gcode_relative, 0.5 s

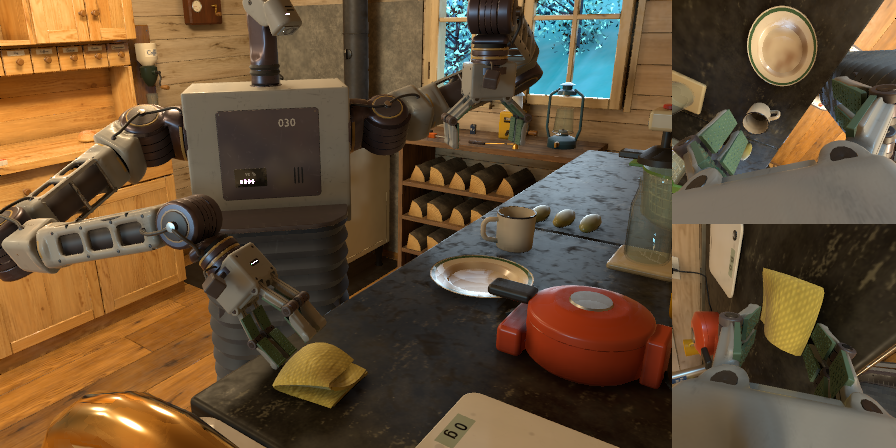R 581 21 950, 41 61 -67, -38 -55 -74, 68. L 288 398 1153, 0 0 -100, 0 -100 0, 112. Camera 1309 7 1383, -94 10 -34, 12 99 -3

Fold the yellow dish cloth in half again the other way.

T1 G91 G1 X3.0 Y4.3 Z-4.5 A1.6 B-1.2 C-0.1 S67.8
T2 G91 G1 X0.2 Y0.3 Z-0.2
